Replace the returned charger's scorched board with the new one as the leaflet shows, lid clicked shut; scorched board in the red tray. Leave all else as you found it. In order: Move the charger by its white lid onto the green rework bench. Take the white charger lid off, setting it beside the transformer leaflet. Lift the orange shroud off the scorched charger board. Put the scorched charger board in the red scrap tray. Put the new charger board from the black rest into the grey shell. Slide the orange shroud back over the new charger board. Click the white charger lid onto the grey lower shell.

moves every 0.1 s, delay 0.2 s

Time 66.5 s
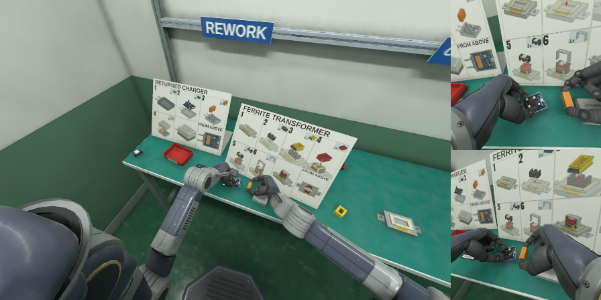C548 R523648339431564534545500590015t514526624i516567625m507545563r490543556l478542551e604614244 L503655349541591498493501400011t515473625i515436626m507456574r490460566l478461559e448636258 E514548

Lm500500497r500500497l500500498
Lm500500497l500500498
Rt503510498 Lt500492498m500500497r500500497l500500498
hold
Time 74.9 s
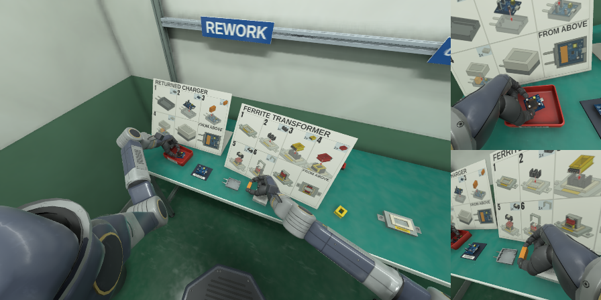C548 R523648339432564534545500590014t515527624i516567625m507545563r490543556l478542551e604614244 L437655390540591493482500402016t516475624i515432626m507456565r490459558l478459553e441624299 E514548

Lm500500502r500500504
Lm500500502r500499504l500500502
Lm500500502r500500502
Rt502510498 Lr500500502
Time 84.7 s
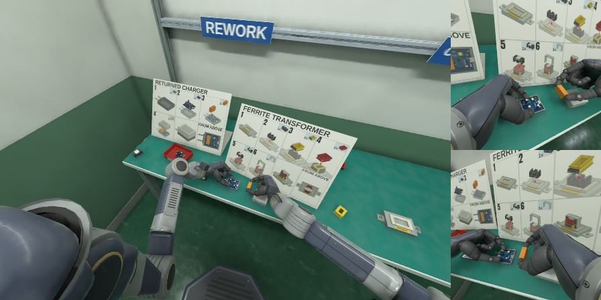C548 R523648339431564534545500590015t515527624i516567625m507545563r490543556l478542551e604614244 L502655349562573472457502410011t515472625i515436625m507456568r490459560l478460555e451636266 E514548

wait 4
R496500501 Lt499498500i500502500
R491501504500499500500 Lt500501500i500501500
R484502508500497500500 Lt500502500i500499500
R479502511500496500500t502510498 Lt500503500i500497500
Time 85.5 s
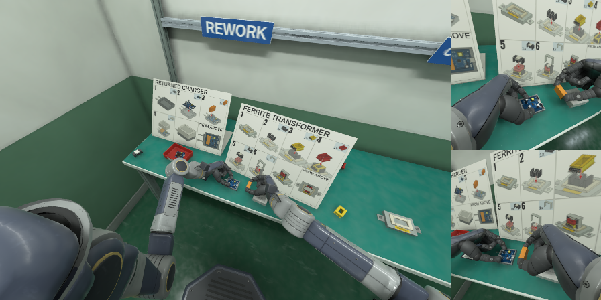C548 R520648340431564533543500590015t515527624i516567625m507545563r490543556l478542551e602615246 L502655350562573472458502409012t515473625i515435625m507456568r490459560l478460555e451636266 E514548

R477502512500497500500 Lt500503500i500496500
R477502512500497500500e487504521 L500498499t500503500
R482502508e491501517 L500493498
R489501505501499501500 L499488499i500499500m500500502r500500502l500500501
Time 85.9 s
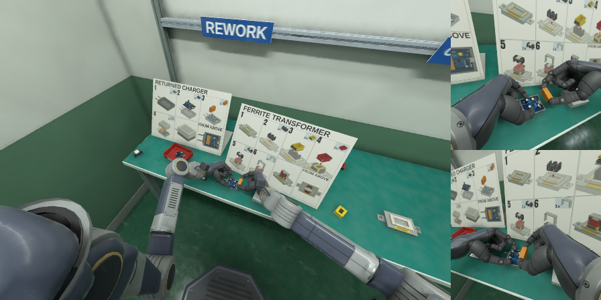C548 R511649345429564529539500592015t516527624i516567625m507545563r490543556l478542551e597617255 L502655349562573472458501409016t516476625i515432625m507456568r490459560l478460555e451636265 E514548

L497485500501500501500l500501502
R499499499500499500500 L493484501501499503500i500499500m500499503l500501504
R500499499 L486487504502497506500m500500502r500500502l501501503
L482491506502496508500t500499500m500500502r500500502
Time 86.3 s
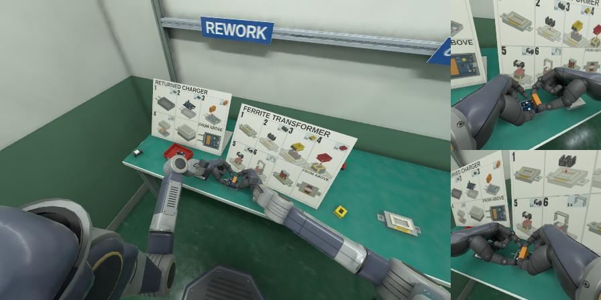C548 R508650346429564529537500593015t516527624i516567625m507545563r490543556l478542551e596617258 L500650350561575473458501409018t515477625i515431625m507456570r490459562l478461557e451636267 E514548

L484495505502496507500m500500502r500500502l501500501
L488497503502497505500m500500502r500500502l500500501
L493499501501499503500m499500502
Lr500501501
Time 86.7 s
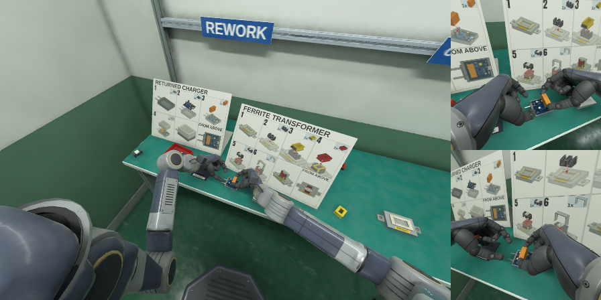C548 R508650346429564528537500593015t516527624i516567625m507545563r490543556l478542551e596616258 L493647352554581479463500407018t515476625i515430625m507456572r490459564l479461559e451636268 E514548

Lm500500502r500501501
hold
Lm500500501
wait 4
R501500499
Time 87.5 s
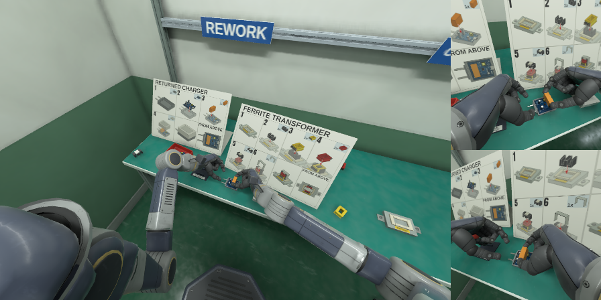C548 R508650346429564528537500593015t516527624i516567625m507545563r490543556l478542551e596616258 L493647353554582479463500407017t515476625i515430625m506456574r490460566l478461559e451636268 E514548

hold
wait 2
R497500500
R494500501
R492500503501500499500
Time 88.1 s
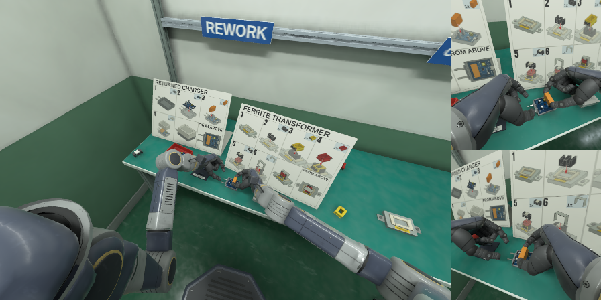C548 R508650347429564528537500593015t516527624i516567625m507545563r490543556l478542551e596617258 L493647353554582479463500407017t515476625i515430625m506456574r490460566l478461559e451636268 E514548

R491500503
R491501502501500499500
R494503501
R497506500501500500500
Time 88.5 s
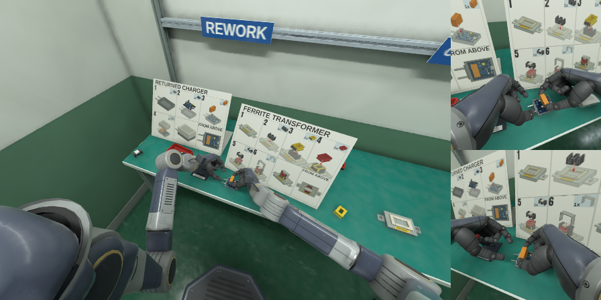C548 R504650348429565529537499593015t516527624i516567625m507545563r490543556l478542551e593618260 L493647353554582479463500407017t515476625i515430625m506456574r490460566l478461559e451636268 E514548

R499507500
R500507499
R500507499
R500506499
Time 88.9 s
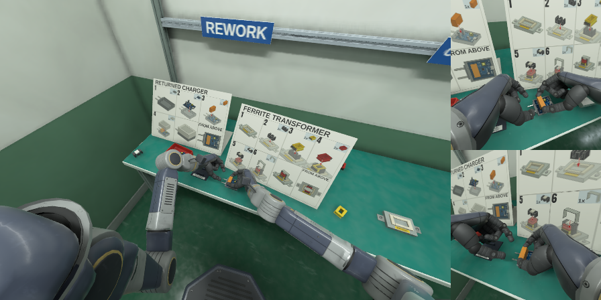C548 R504654348429564530537498593015t516527624i516567625m507545563r490543556l478542551e591620259 L493647353554582479463500407017t515476625i515430625m506456574r490460566l478461559e451636268 E514548

R500504499
hold
hold
R500500499
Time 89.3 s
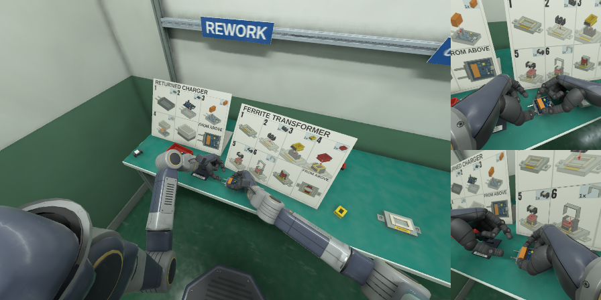C548 R504655348429564530537498593015t516527624i516567625m507545563r490543556l478542551e590621258 L493647353554582479463500407017t515476625i515430625m506456574r490460566l478461559e451636268 E514548

hold
Rt500507499i501492498
Rt500502500i500497500
Rt500499500i500501500
Rt500498500i500502500
Rt500497500i500503500
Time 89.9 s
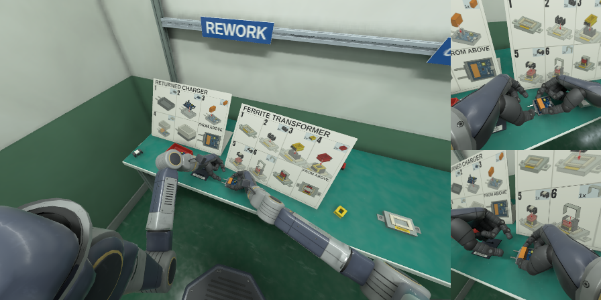C548 R504656348429564530537498593016t516526625i515568625m507545563r490543556l478542551e590621258 L493647353554582479463500407017t515476625i515430625m506456574r490460566l478461559e451636268 E514548

Rt500496500i500504500
Rt499495500i500505500m500499505r500498504l500498503
Rt499495500i500504500m500499506r500499503l500499503
Rt499497500m500500506r500498507l501498506
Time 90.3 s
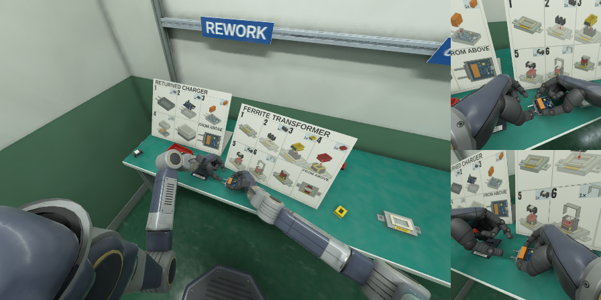C548 R504656348429564530537498593022t516522624i515572625m507545564r490543556l478542551e590621258 L493647353554582479463500407017t515476625i515430625m506456574r490460566l478461559e451636268 E514548

Rm500500506r500500504l501499503
Ri500501500m500500505r500500504
Rm500499504r500500502l500500502
Rr500500502
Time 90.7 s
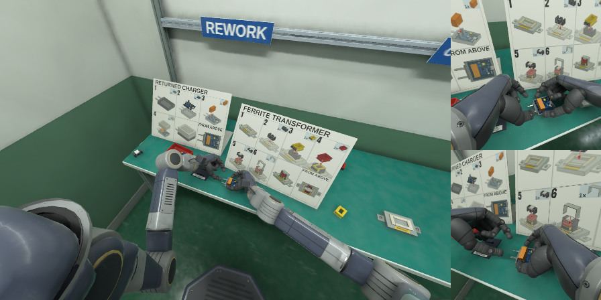C548 R504656348429564530537498593026t515519624i515575625m507544572r490541563l479540556e590621258 L493647353554582479463500407017t515476625i515430625m506456574r490460566l478461559e451636268 E514548

R500498499r500500502
R500495499r500500502l500500502
R502489498r500499501e507494506
R505485496t500496500i500504500r500499501
R514484492500501500500t500492500i500508500l501499501
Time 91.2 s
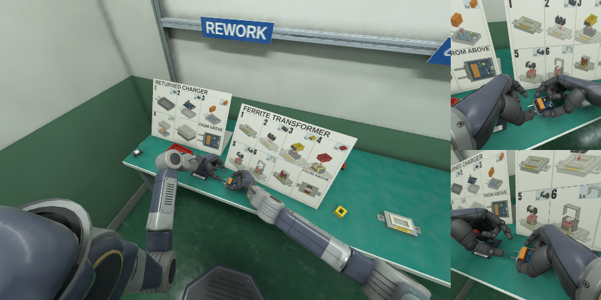C548 R504654348429564530537498593026t515519624i515575625m507543574r490541565l478540559e591620259 L493647353554582479463500407017t515476625i515430625m506456574r490460566l478461559e452636268 E514548

R523485486499502500500
R530490482499502499500e523488480
R534495479499502499500e525486475
R536499478499503499500e524485471
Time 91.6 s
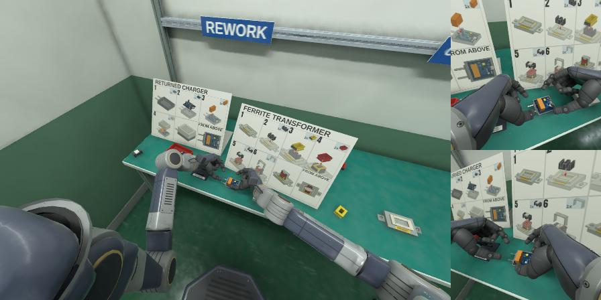C548 R512647344430565531539499592036t515512624i515582625m507543574r490540566l479539560e599616253 L493647353554582479463500407017t515476625i515430625m506456574r490460566l478461559e452635268 E514548

R536503479499503499500
R534507480499502499500
R532509481499502499500
R524509485
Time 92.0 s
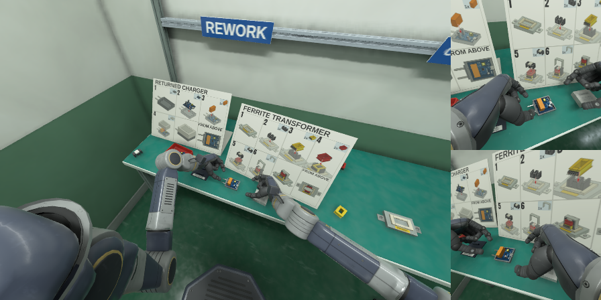C548 R527648335433566533543499590037t515511624i515583625m507543574r490540566l479539560e608610238 L493647353554582479463500407017t515476625i515430625m506456574r490460566l478461559e451636268 E514548

R515507490
R506503495499500500500
R501501499
hold
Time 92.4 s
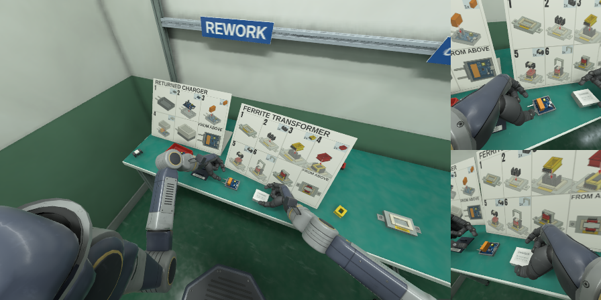C548 R537651330433567533545500589037t515511624i515583625m507543574r490540566l479539560e610607231 L493647353554582479463500407017t515476625i515430625m506456574r490460566l478461559e451636268 E514548

hold
R500499499
hold
hold
hold
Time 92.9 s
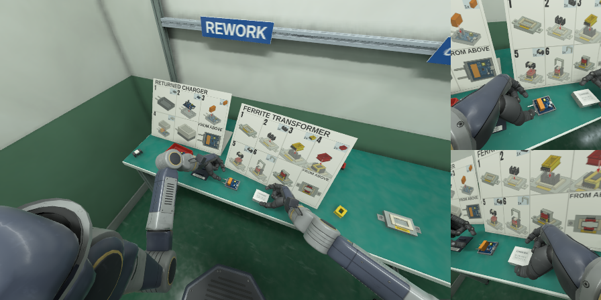C548 R537651330433567533545500589037t515511624i515583625m507543574r490540566l479539560e611607231 L493647353554582479463500407017t515476625i515430625m506456574r490460566l478461559e451636268 E514548

R497502500
R495505501500501500500
R495508501
R495509501501501500500
R496508500
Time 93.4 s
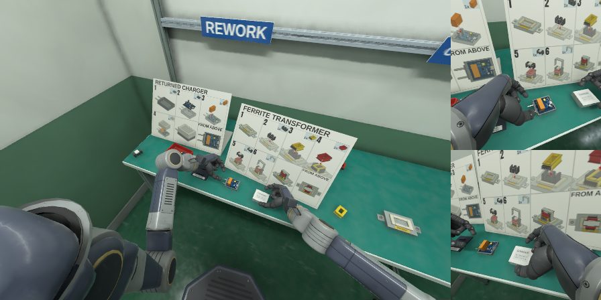C548 R536653330434567534545500589037t515511624i515583625m507543574r490540566l479539560e608609231 L493647353553582479463500407017t515476625i515430625m506456574r490460566l478461559e451636268 E514548

R498506499e498502502
Re501499503
hold
Rt500505500i500496500
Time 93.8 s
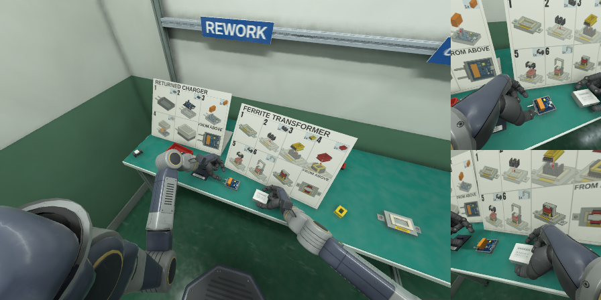C548 R535656331434567535546500589037t515511624i515583625m507543574r490540566l479539560e607611231 L493647353554582479463500407017t515476625i515430625m506456574r490460566l478461559e451636268 E514548

Rt500513500i500488500
Ri500488500
Rt500501500i500498500
Rt501506499i501493499m500500499r500500499l500501499
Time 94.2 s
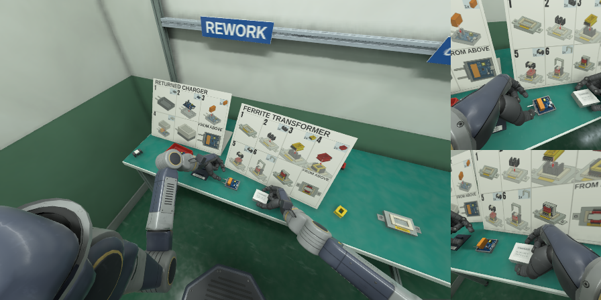C548 R535656331434567535546500589027t515518625i515576625m507543574r490540566l479539560e607611231 L493647353554582479463500407017t515476625i515430625m506456574r490460566l478461559e451636268 E514548

Rt501518496i502482496m500500497r500500497l500500497
Rt502528492i503473492l501500497
Rm500500497r500500497l501500497
Rt502529492i503471492m500500497r500500497l501501497
Rm500500497
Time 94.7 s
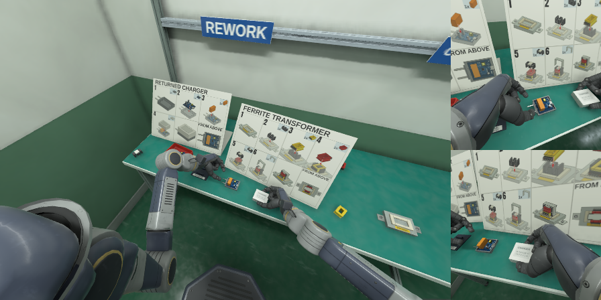C548 R535656331434567534546500589024t515520624i515575625m507543571r490540563l479539557e607611231 L493647353554582479463500407017t515476625i515430625m506456574r490460566l478461559e451636268 E514548

Rm500500497r500500497l500500498
Ri505472492m500500497r500500497l500500498
hold
R500499499m500500497r500501497l500501498
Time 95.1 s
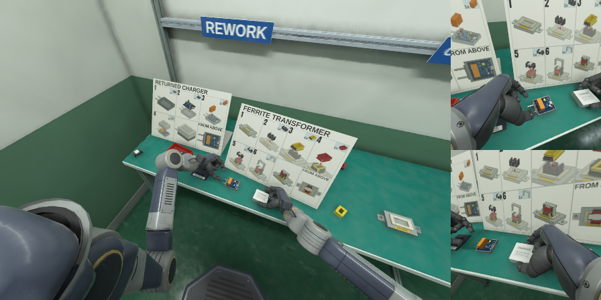C548 R535656331434567535546500589024t515520624i514574625m507543567r490540560l479540554e607611231 L493647353554582479463500407017t515476625i515430625m506456574r490460566l478461559e451636268 E514548

R500496499
R499491500
R495483503m500501498r499501499l500501499
R490479506500499500500
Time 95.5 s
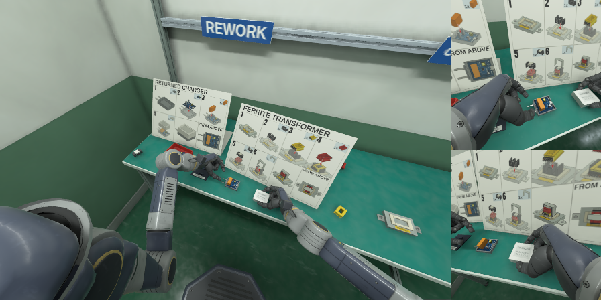C548 R535655331434567535546500589024t515520624i516574625m507543564r490541557l479541552e607611231 L493647353554582479463500407017t515476625i515430625m506456574r490460566l478461559e451636268 E514548

R481480512500497500500
R474485518500496500500m500501500r500502499
R470494521500495500500e491503539
R471502520500496500500e487505535
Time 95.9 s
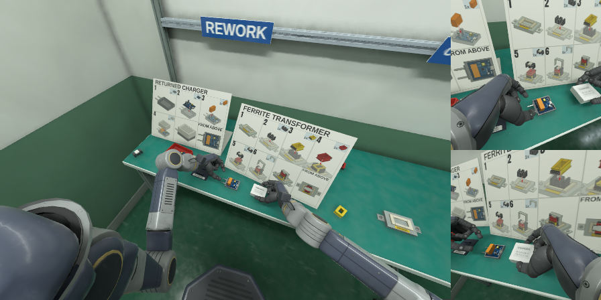C548 R528647335433566532543500590025t515520624i516574625m507544563r490542557l478541551e608610243 L493647353553582479463500407017t515476625i515430625m506456574r490460566l478461559e451636268 E514548

R478505514501497500500
R487505508
R494503503
R499501500500500500500
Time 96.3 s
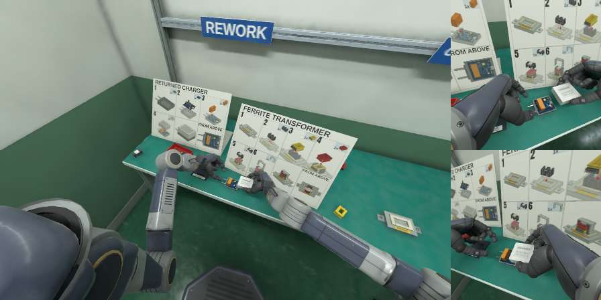C548 R517648343431567528538500593025t515520624i516574625m507545563r490543556l478541551e603612253 L493647352554582479463500407017t515476625i515430625m506456574r490460566l478461559e452636268 E514548

hold
hold
hold
hold
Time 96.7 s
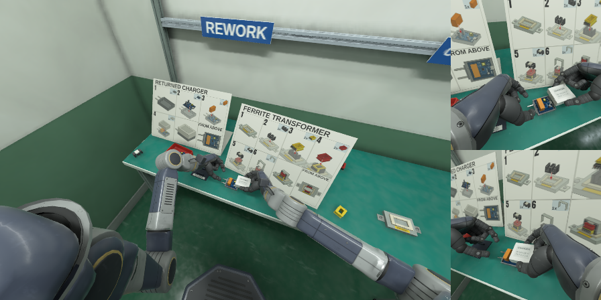C548 R517649343431567528538500593025t515520624i516574625m507545563r490543556l478541551e603612254 L493647353554582479463500407017t515476625i515430625m506456574r490460566l478461559e451636268 E514548

hold
R495499500
R489499503
R482499506500501500500
R478500507e482510514
R481503506e484508512
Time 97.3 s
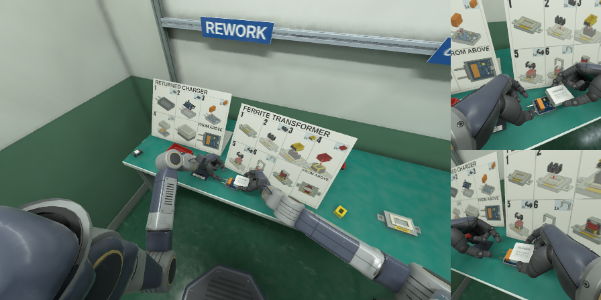C548 R514649344431567528538500593025t515520624i516574625m507545563r490543556l478541551e599615257 L493647353553582479463500407017t515476625i515430625m506456574r490460566l478461559e451636268 E514548

R486505504501501500500e487507507
R493508501e491506501
R498509499e495505498
R500508499t504529492e497504497
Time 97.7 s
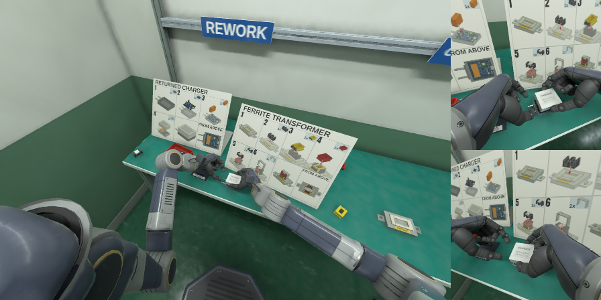C548 R506651347431566529539500592025t515520624i516574625m507545563r490543556l478541551e593618260 L493647353554582479463500407017t515476625i515430625m506456574r490460566l478461559e452636268 E514548

R501507499
R501506499
R500506499
R499507499
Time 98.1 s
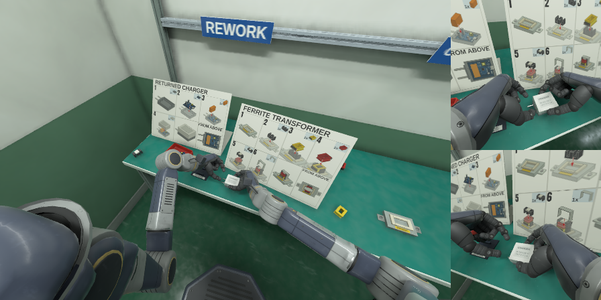C548 R506654347431566530539499592025t516520624i516574625m507545563r490543556l478541551e592619258 L493647353554582479463500407017t515476625i515430625m506456574r490460566l478461559e451636268 E514548

R499509499
R499512499
R499514499
R499515499
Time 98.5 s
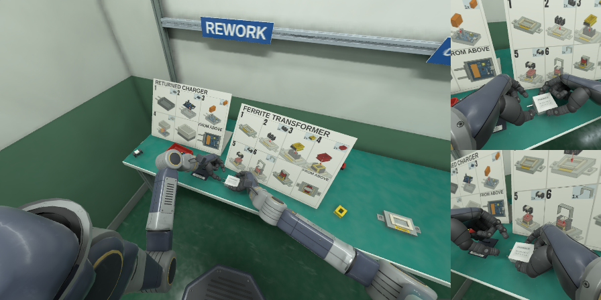C548 R506656348431566530539499592025t518520624i516574625m507545563r490543556l478541551e591620257 L493647353554582479463500407017t515476625i515430625m506456574r490460566l478461559e451636269 E514548

R498515500
R498515500
hold
hold
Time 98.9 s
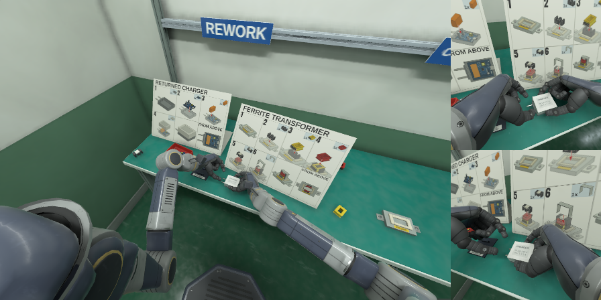C548 R506656348430565531539498592025t521520624i517574625m507545563r490543556l478541551e591621257 L493647353553582479463500407017t515476625i515430625m506456574r490460566l478461559e451636269 E514548

hold
R498511500
R498508500
R497504500
R497501499t498522495i501478495
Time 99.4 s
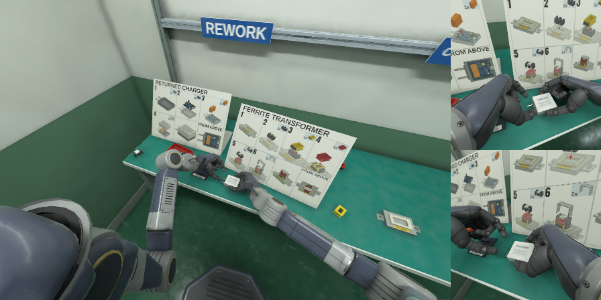C548 R507657348430565530538498592025t521520624i517574625m507545563r490543556l478541551e591621257 L493647353553582479463500407017t515476625i515430625m506456574r490460566l478461559e451636269 E514548

R498500499t500508499i500493499
R498500499t502499500i501501500
R498500499t502498500i501502500
R499499499t502497500i501503500
